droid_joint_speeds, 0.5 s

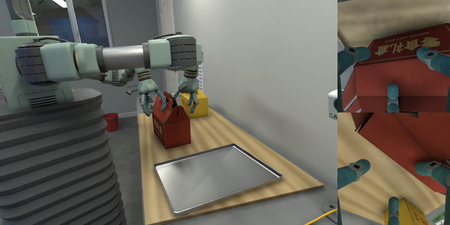R joints 90 32 -94 79 -106 93 110, 572 -149 175, -4 23 -97, 5 97 23, 73, tips 0 -46 147, 35 22 145, -40 23 146. L joints 71 8 -71 105 -148 119 138, 430 -79 173, 5 -23 -97, 5 97 -23, 73, tips 0 45 146, 39 -23 146, -36 -22 146. Torso joints 503. Base. Camera 38 -814 426, 52 80 -31, 82 -56 -9

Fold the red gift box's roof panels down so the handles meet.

[-0.08, 0.00, -0.01, 0.04, -0.04, -0.07, 0.03, 0.44, 0.000, 0.000, 0.000, 0.010, 0.001, 0.002, 0.000, 0.000, 0.000, -0.04, 0.01, -0.07, -0.08, 0.03, -0.16, 0.05, 0.44, 0.000, 0.000, 0.000, 0.000, 0.000, 0.000, -0.009, -0.002, 0.001, -0.001, 0.000, 0.000, 0.000]
